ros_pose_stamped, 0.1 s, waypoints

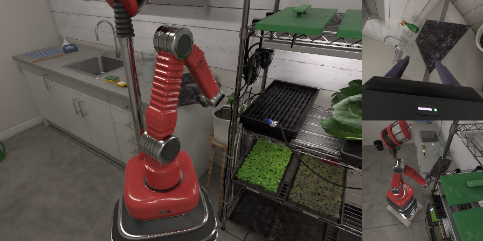R 244 474 92, -23 92 -33, 43 -21 -88, 90. Camera 9 -756 702, 11 84 -54, 99 -15 -3
pose: {position: {x: 0.2439, y: 0.4736, z: 0.0917}, orientation: {x: -0.777, y: -0.249, z: -0.039, w: 0.576}}
gripper: {position: 0.0898}

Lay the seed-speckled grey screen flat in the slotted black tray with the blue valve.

pose: {position: {x: 0.2450, y: 0.4489, z: 0.0480}, orientation: {x: -0.758, y: -0.154, z: 0.003, w: 0.634}}
